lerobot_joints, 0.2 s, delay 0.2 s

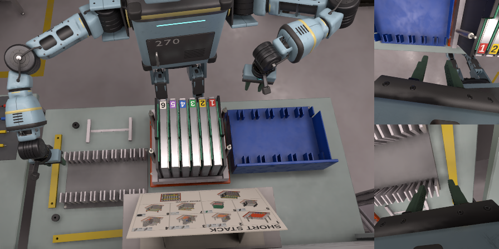R joints 100 69 -121 73 101 -62 5, 425 -576 895, -1 1 -100, -7 -100 -1, 50. L joints 129 62 -112 136 103 -83 55, 299 252 1100, 0 0 -100, -27 -96 0, 39. Torso joints 513. Base. Camera 811 -94 2119, -36 6 -93, 15 99 1
{"right_j1.pos": 99.9, "right_j2.pos": 68.9, "right_j3.pos": -120.9, "right_j4.pos": 72.6, "right_j5.pos": 100.8, "right_j6.pos": -62.4, "right_j7.pos": 5.0, "right_grip.pos": 46, "left_j1.pos": 128.7, "left_j2.pos": 61.5, "left_j3.pos": -112.3, "left_j4.pos": 136.2, "left_j5.pos": 102.8, "left_j6.pos": -83.5, "left_j7.pos": 55.4, "left_grip.pos": 35, "t1.pos": 513.1, "forward.pos": 0.0, "left.pos": 0.0, "turn_left.pos": 0.0}

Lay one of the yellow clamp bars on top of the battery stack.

{"right_j1.pos": 91.8, "right_j2.pos": 66.5, "right_j3.pos": -118.4, "right_j4.pos": 58.9, "right_j5.pos": 107.3, "right_j6.pos": -59.7, "right_j7.pos": -7.5, "right_grip.pos": 46, "left_j1.pos": 128.7, "left_j2.pos": 61.6, "left_j3.pos": -112.3, "left_j4.pos": 136.2, "left_j5.pos": 102.8, "left_j6.pos": -83.5, "left_j7.pos": 55.4, "left_grip.pos": 35, "t1.pos": 513.1, "forward.pos": -0.1, "left.pos": 0.1, "turn_left.pos": 0.0}
